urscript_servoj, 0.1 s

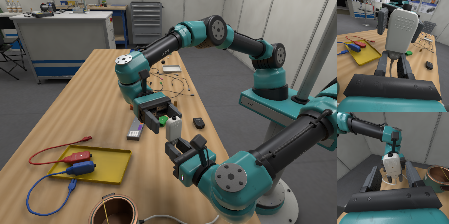R joints -2 65 43 67 80 73, 811 -32 1021, 2 100 -9, 100 -2 3, 60. L joints -1 70 43 73 80 69, 810 5 960, 3 -100 1, -100 -3 2, 26. Camera 1054 300 1324, -50 -67 -55, -81 59 2
servoj([-0.0373, 1.1273, 0.7442, 1.1610, 1.3930, 1.2808]) # right
rq_move(94) # right
servoj([-0.0241, 1.2297, 0.7470, 1.2752, 1.3884, 1.2113]) # left
rq_move(184) # left

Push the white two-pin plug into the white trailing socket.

servoj([-0.0233, 1.0493, 0.8157, 0.9557, 1.3295, 1.2596]) # right
servoj([-0.0473, 1.2019, 0.7868, 1.1823, 1.3171, 1.2545]) # left
rq_move(255) # left
